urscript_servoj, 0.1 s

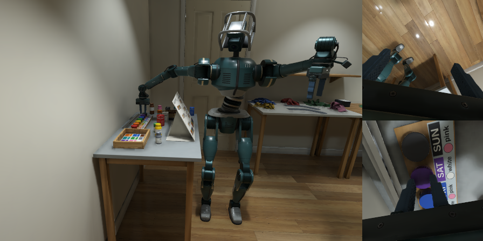R joints 91 140 -127 56 -68 59 -92, -191 -706 851, 1 -1 -100, -4 100 -1, 26. L joints 110 41 -94 76 102 -102 -100, 533 270 1161, 0 1 -100, 71 -71 0, 110. Torso joints 445. Base. Camera 1455 -254 1299, -95 -7 -29, -8 100 2
servoj([1.5882, 2.4435, -2.2238, 0.9827, -1.1785, 1.0292, -1.6061]) # right
rq_move(195) # right
servoj([1.9128, 0.7231, -1.6420, 1.3178, 1.7751, -1.7868, -1.7517]) # left
rq_move(0) # left
set_torso([0.445])
set_base([0.000, 0.000, 0.0000])

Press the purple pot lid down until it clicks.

servoj([1.5872, 2.4418, -2.2251, 0.9841, -1.1804, 1.0279, -1.6019]) # right
set_base([0.000, 0.000, 0.0002])
